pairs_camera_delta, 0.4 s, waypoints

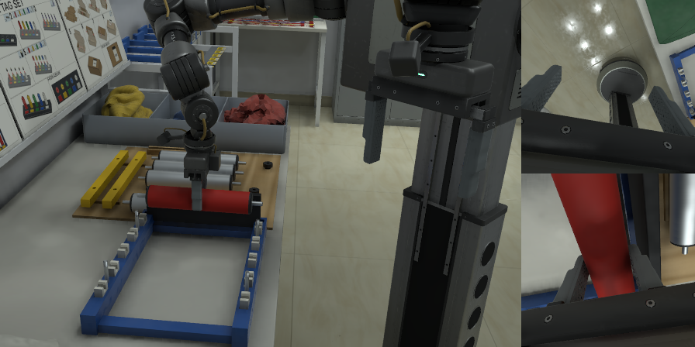R -137 57 1318, -4 92 39, 9 -39 92, 49. L 170 -7 639, -3 92 39, -68 -31 66, 110. Base. Camera 691, 3 -92 -39

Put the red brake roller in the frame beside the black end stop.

R: position x=-1 y=+40 z=+17 rotation rx=+0.1 ry=-0.1 rz=+0.9 grip=-10 | L: position x=+0 y=+0 z=+0 | base forward=+0 left=+0 turn_left=+0.0
